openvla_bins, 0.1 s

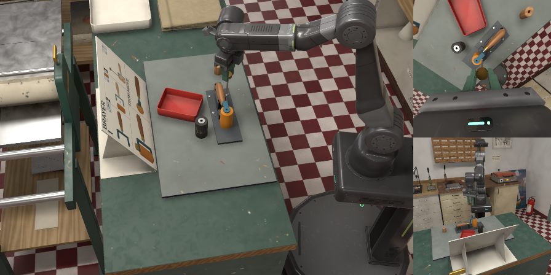R 71 -209 1718, 0 60 80, 52 -68 52, 26. Base. Camera 1492, 1 -60 -80

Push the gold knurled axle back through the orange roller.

128 136 126 128 123 122 1 128 128 128
